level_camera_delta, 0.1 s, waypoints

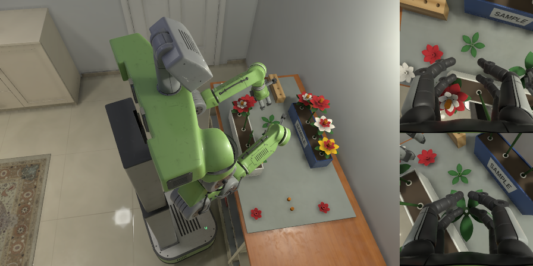R 401 1132 730, 24 78 58, 92 0 -39, 7, tips 18 -12 145, 18 11 145, -18 14 146, -18 -15 146. L 345 1099 891, 32 94 13, 36 0 -93, 40, tips 18 28 147, 18 -28 147, -18 -28 147, -18 28 147. Base. Camera 1314, 2 85 53, 100 -2 0

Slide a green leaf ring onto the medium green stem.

R466415502500500501499t500499500i500500500m500495498r500504498 L500500500500500500499t500500500i500500500m500500500r500500500 B500499500
